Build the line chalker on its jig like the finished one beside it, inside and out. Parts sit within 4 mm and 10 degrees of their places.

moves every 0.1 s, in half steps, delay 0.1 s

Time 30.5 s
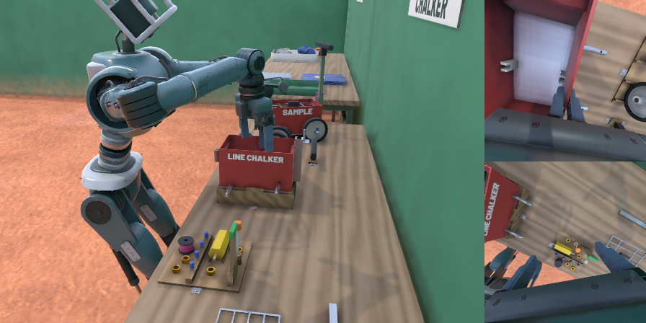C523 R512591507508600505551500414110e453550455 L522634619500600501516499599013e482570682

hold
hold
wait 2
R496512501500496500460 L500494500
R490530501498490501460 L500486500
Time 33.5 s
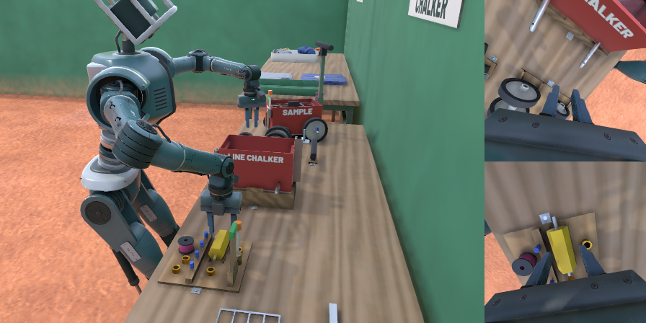C523 R488660506500600501599500483054e449570452 L512627659502600493404500473024e452567708

L493508526497462500500
L497506518497474500500
L499502508500488500500
hold
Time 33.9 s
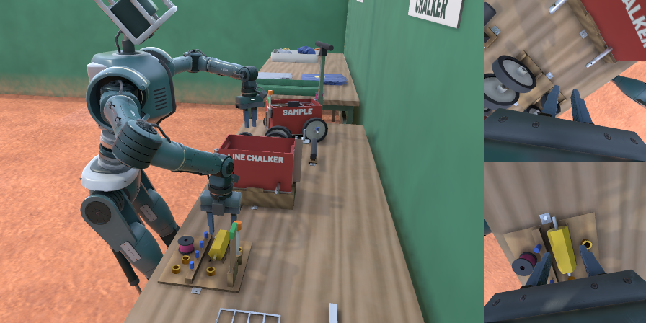C523 R488660506500600501599500483054e449570452 L510628664505600492414500450024e447567710

hold
L500500500500500500500
R500502500
R497504497497500500500
R495510497
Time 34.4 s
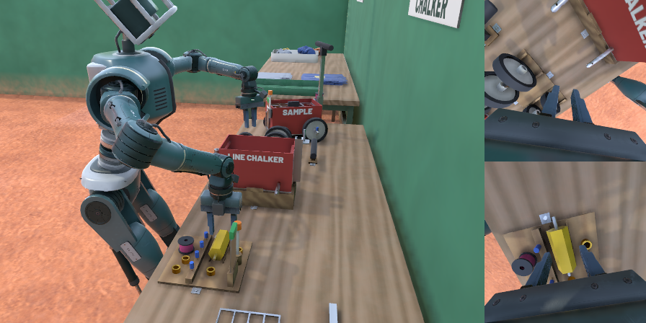C523 R488660506500600500599500483054e449570452 L510628664505600492414500449024e447567710

R490520495498498501500e505502503
R491530492498498501500e508502504
R494536492
R495538494498498501500
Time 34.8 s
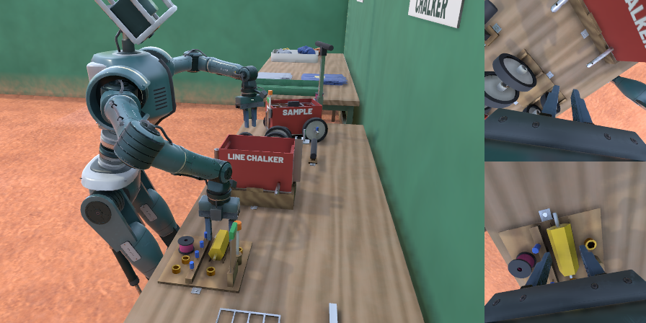C523 R486665505499600499599500484054e450571453 L510628664505600492414500449024e447567710

R496534498
R499526498
R500516500
R500508500
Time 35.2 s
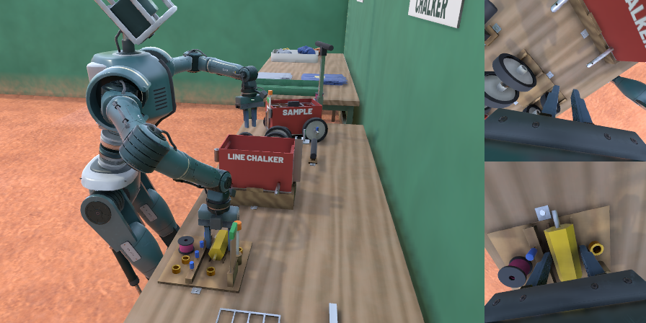C523 R485671504499600498599501485054e452573454 L510628664505600492414500449024e447567710

hold
hold
R500500500499502498460
R500500500500502500460
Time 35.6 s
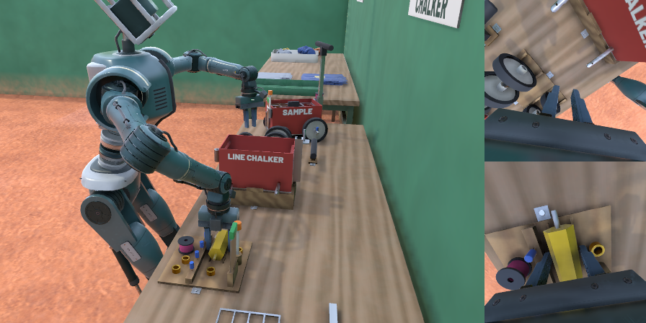C523 R485672504499600498599501485053e452573454 L510628664505600492414500449024e447567710

R499500498500500500460
R496500501500498500490
R496500501500500500490
R496500501501500502490
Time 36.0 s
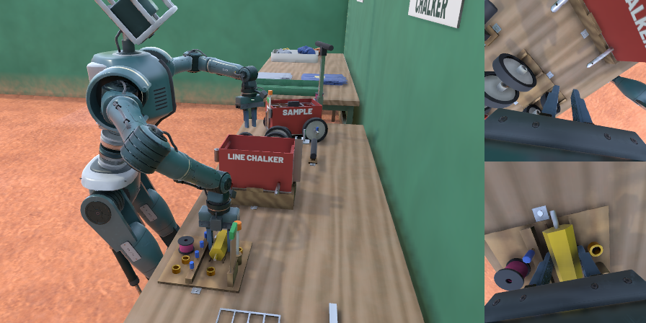C523 R486672504500600498599499484046e452574454 L510628664505600492414500449024e447567710

hold
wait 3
R494496500
R496490501
R496476501
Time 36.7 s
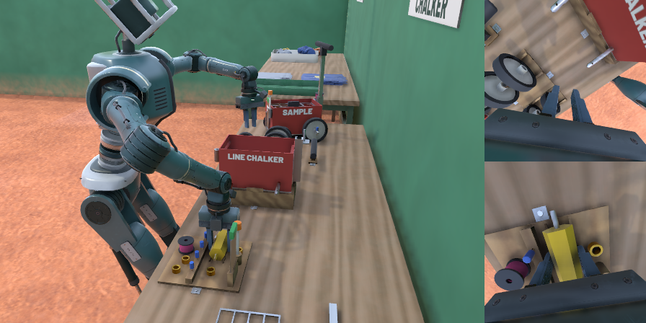C523 R486672504500600498599500484046e452574454 L510628664504600492414500449024e447567710

R501460502
R501446504
R502434509
R507424523
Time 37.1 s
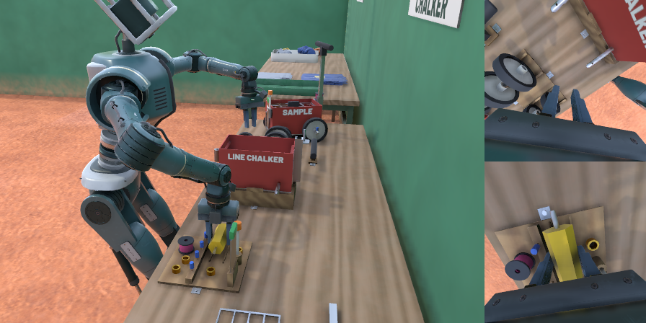C523 R485665505499600498599500484046e449571452 L510628664505600492414500449024e447567710

R511422538
R518420555e540474516
R523416567 Le503492500
R524416572
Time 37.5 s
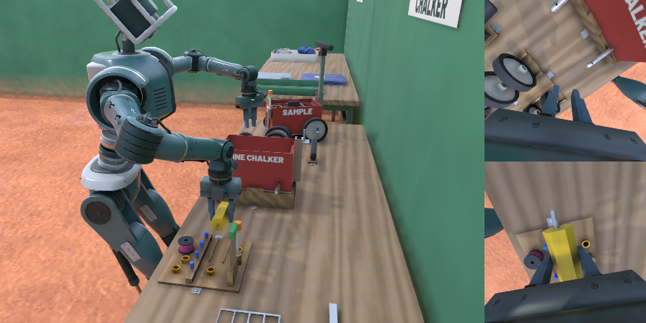C523 R488649512500600498599500484046e451567453 L510628664505600493414500449024e447567710

R522414576
R522416573503502500500
R523418574
R523420574
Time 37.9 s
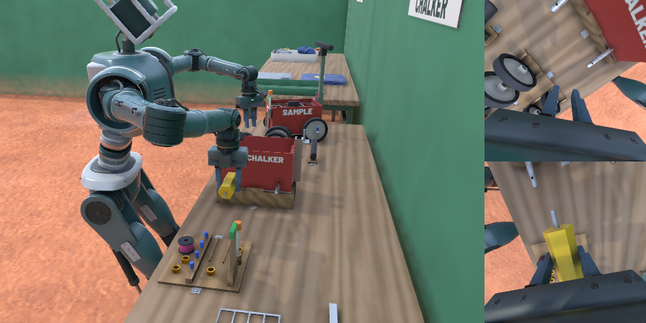C523 R493631527500600498599500484046e464560460 L510628664505600493414500449024e447566710

R525424579e559456560
R527440585e560460568
R529456590e561470579
R530476598503500500500e558482582
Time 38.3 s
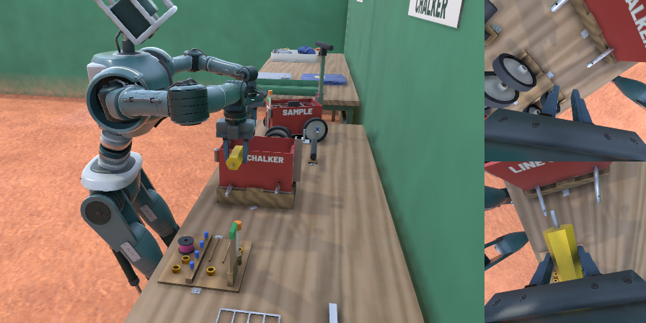C523 R498616543500600498599500484046e476552473 L510628664505600493414500449024e447566710

R532490604
R534498605
R535498607
R535498607
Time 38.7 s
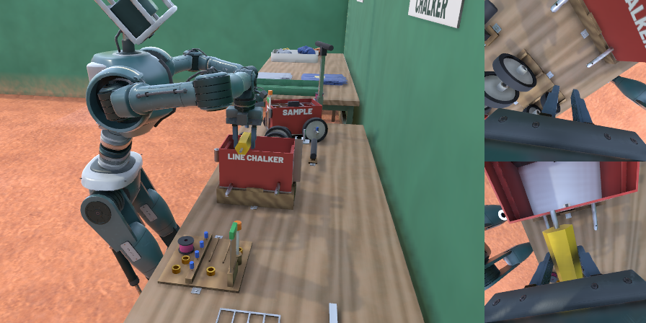C523 R505613563499600499599500483046e488550492 L510628664505600493414500449024e447566710

R535500607
R535502604
R533508598
R527518579
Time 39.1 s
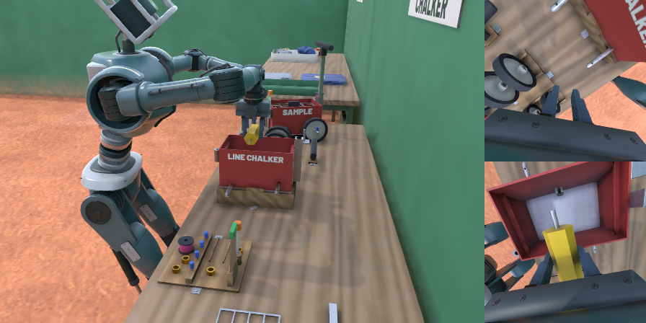C523 R513614588500600499599500483046e495552519 L510628664505600493414500449024e447566710

R521528559502500499500
R514534532
R509532514
R504522502
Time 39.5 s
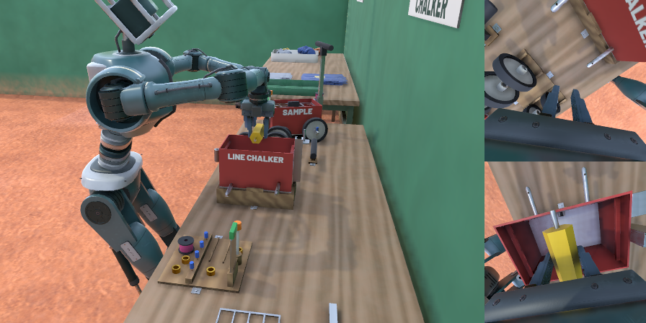C523 R516619599500600499599500483046e496555528 L510628664505600492414500449024e447566710

R500512500
R500506500
hold
hold
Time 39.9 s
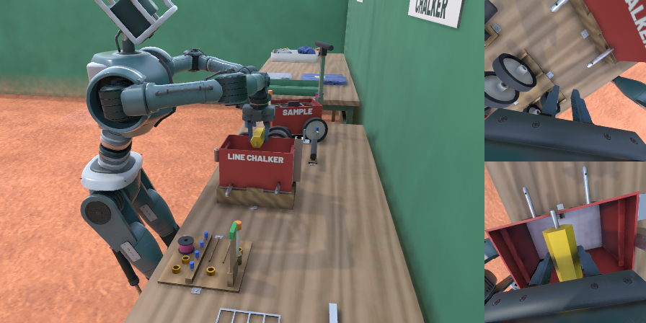C523 R517622599500600500599500483046e496557528 L510628664505600492414500449024e447566710

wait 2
R500500497
R500502494500500503500
R501506492498500504500
R502510490498500504500
